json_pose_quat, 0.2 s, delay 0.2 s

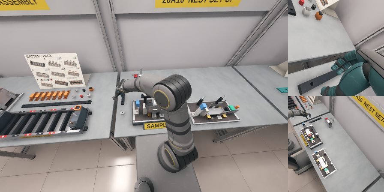R 476 281 116, 1 0 -100, 88 47 1, 37, tips 13 15 104, 18 64 106, 3 64 105. Base. Head -6 53. Camera 13 152 691, 60 -6 -80, -10 -100 0
{"arm": {"position": [0.476, 0.281, 0.116], "rotation": [0.006, 0.512, 0.859, 0.003], "gripper": 0.037, "thumb": [0.013, 0.015, 0.104], "index": [0.018, 0.064, 0.106], "middle": [0.003, 0.064, 0.105]}, "base": [0.000, 0.000, 0.000], "head": [-0.099, 0.920]}

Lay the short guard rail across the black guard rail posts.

{"arm": {"position": [0.507, 0.283, 0.095], "rotation": [0.002, 0.350, 0.937, 0.008], "thumb": [0.013, 0.014, 0.104]}}
